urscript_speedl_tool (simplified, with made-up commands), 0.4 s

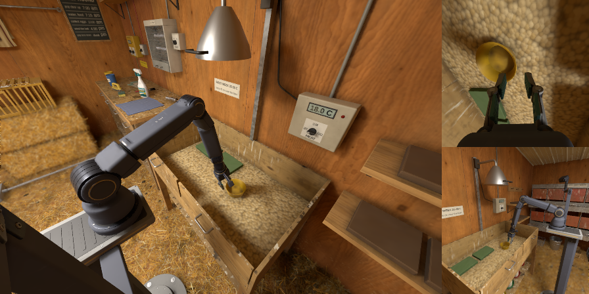R 27 700 597, 20 97 13, -83 24 -51, 36. Camera 814, 0 59 81, 100 0 0

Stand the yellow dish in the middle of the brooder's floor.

speedl(in_tool([-0.001, -0.002, 0.073, 0.00, 0.00, 0.00]), a=5)
rq_move(159)
